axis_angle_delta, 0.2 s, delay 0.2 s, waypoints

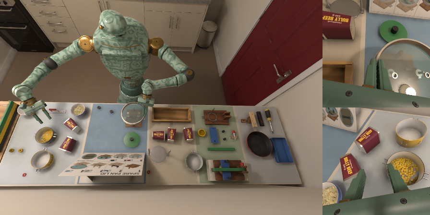R 593 -478 151, 61 42 -67, 57 -82 0, 44. L 520 165 106, 69 -13 -71, -18 -98 -1, 3. Base. Camera 942 233 1139, -42 5 -91, 0 100 5

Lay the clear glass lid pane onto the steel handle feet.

right position: 0.0 0.0 0.0; rotation: -0.05 0.03 1.00 0.4
left position: 1.0 -0.3 -0.6; rotation: -0.88 0.14 -0.46 1.9; gripper: 0.0
base: 0.0 0.0 0.0
